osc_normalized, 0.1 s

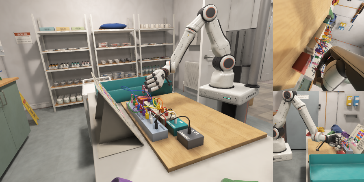R 644 -224 109, 78 -50 -38, 53 85 -2, 0, tips 25 55 155, 26 79 156, 9 64 89, -14 61 79, -31 59 72. Base. Camera 1194 536 388, -53 -80 -29, -82 57 -6

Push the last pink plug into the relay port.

[-0.004, -0.001, -0.011, 0.000, 0.000, 0.000, 1.00, -0.006, -0.025, 0.013, -0.013, 0.025, 0.012, 0.000, 0.006, -0.006, -0.002, 0.008, -0.014, -0.004, 0.007, -0.006, 0.000, 0.000, 0.000]
